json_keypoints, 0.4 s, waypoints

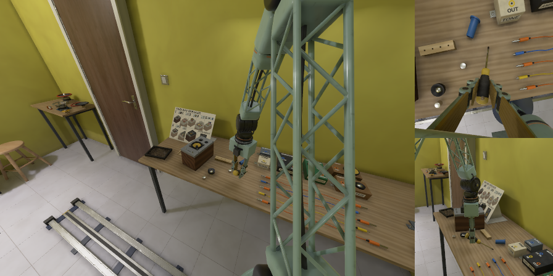R 536 -239 91, 0 -1 -100, -93 -37 0, 31. Base. Head -24 32. Camera 62 174 722, 77 -34 -54, -40 -92 0
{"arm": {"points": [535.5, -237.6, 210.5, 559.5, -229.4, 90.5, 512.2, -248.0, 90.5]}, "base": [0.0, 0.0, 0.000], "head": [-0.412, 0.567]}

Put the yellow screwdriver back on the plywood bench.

{"arm": {"points": [527.2, -218.5, 160.3, 549.8, -210.0, 40.3, 504.8, -227.7, 40.3]}}
